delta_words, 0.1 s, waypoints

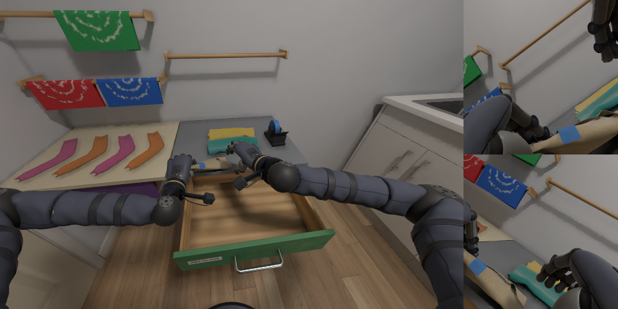R 5 367 413, -36 81 46, -32 -58 75, 57, tips 15 11 125, 21 83 125, 4 83 125, -13 83 122, -27 84 109. L -150 396 424, -1 66 75, 3 75 -66, 5, tips 17 -33 126, 25 -55 127, 4 -50 126, -12 -48 120, -27 -49 109. Base. Head 0 39. Camera 1257, 0 63 78, 100 0 0

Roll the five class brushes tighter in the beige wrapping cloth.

R left 6 down 5 away 6 cw 1 open 1t500499500i500500500m500500500r500501500l500502499 L left 1 down 3 cw 2 close 5t500474491i495518493m501507496r500500501l500499500 B499500499 E496499
